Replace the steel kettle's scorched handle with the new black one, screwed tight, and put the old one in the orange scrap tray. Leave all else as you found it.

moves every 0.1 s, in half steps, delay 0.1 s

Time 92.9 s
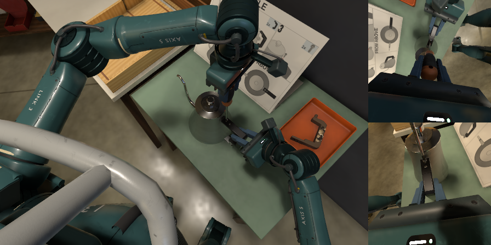C567 R523669312446561558574501568022e559657209 L515622321501600499418500443031e441583329

L501502504502616501500
L501502504502616501500
L500502502503618503500
L500502502503618503500e501480496
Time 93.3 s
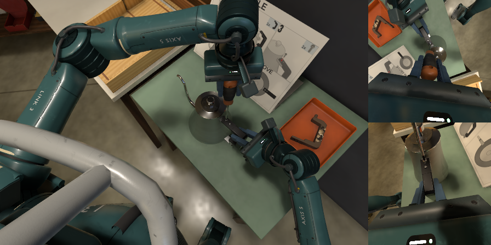C567 R523669312446561558574501568022e558657209 L516622321502600499404502526031e442584328

L500500502503608503500
L499494502503560503500
L499486502503502503500
L497486503503444503500
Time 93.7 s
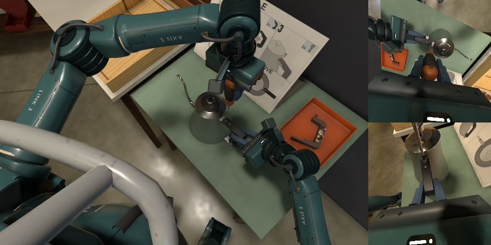C567 R523669312446561558574501568022e559657209 L516621321501600499424501565031e442581328

L498494499502402501500
L498498499500386500500
L498498500500382500500
L498498499500382500500
